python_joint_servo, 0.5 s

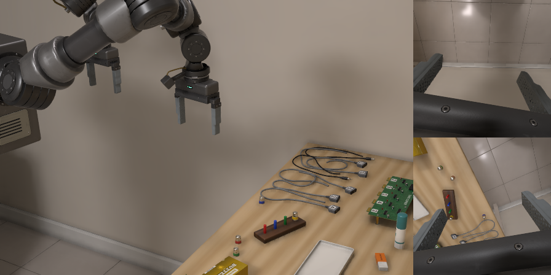R joints -24 128 18 118 -63 25 138, 413 -469 313, 0 0 -100, 0 100 0, 110. L joints 136 -11 -127 99 -37 38 -157, 456 -35 322, 0 0 -100, 0 100 0, 110. Torso joints 803. Camera -609 -1456 884, 67 63 -39, 67 -74 -3
right.servo_j([-0.426, 2.237, 0.312, 2.052, -1.097, 0.432, 2.406])
right.gripper.move(0.110)
left.servo_j([2.371, -0.184, -2.216, 1.731, -0.649, 0.659, -2.744])
left.gripper.move(0.110)
torso.move(0.803)

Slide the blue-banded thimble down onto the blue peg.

right.servo_j([-0.427, 2.237, 0.310, 2.050, -1.095, 0.431, 2.405])
left.servo_j([2.369, -0.186, -2.217, 1.730, -0.648, 0.659, -2.744])
torso.move(0.766)
